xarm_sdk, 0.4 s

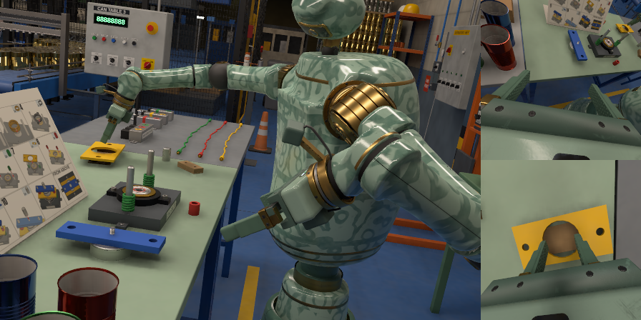R 598 -528 72, 34 -4 -94, -11 -99 0, 50. L 309 462 215, 59 -55 -59, -60 -79 14, 110. Base. Camera 466 1118 470, -19 -95 -25, -98 16 13
right.set_servo_cartesian([598.1, -528.4, 72.1, 179.8, -20.2, -6.3])
right.set_gripper_position(384)
left.set_servo_cartesian([309.3, 461.6, 215.1, 166.8, -52.6, -26.8])
left.set_gripper_position(850)
base.move(0.0, 0.0, 0.0)

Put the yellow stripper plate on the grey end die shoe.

right.set_servo_cartesian([600.0, -526.6, 55.5, 179.8, -20.2, -6.4])
left.set_servo_cartesian([309.3, 461.7, 215.1, 166.8, -52.6, -26.8])
base.move(0.1, 0.1, 0.0)
